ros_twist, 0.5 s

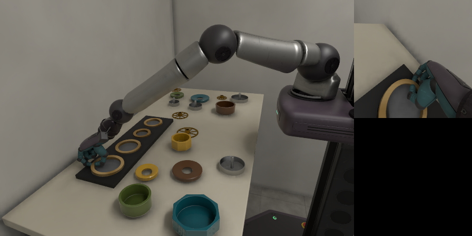R 725 350 11, 5 3 -100, 95 31 5, 1, tips 18 34 106, 19 56 108, 7 44 63, -10 42 56, -22 41 52. Base. Camera 191 835 490, 36 -83 -42, -93 -38 -5

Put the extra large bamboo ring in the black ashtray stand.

twist: {linear: {x: 0.000, y: 0.000, z: 0.000}, angular: {x: 0.00, y: 0.00, z: 0.00}}
gripper: {position: 0.008}
thumb: {thumb_x: 0.000, thumb_y: -0.018, thumb_z: 0.005}
index: {index_x: -0.002, index_y: 0.021, index_z: 0.003}
middle: {middle_x: 0.000, middle_y: 0.000, middle_z: 0.000}
ring: {ring_x: 0.000, ring_y: -0.001, ring_z: -0.001}
little: {little_x: -0.001, little_y: 0.001, little_z: 0.001}
cmd_vel: {linear: {x: 0.000, y: 0.000}, angular: {z: 0.000}}
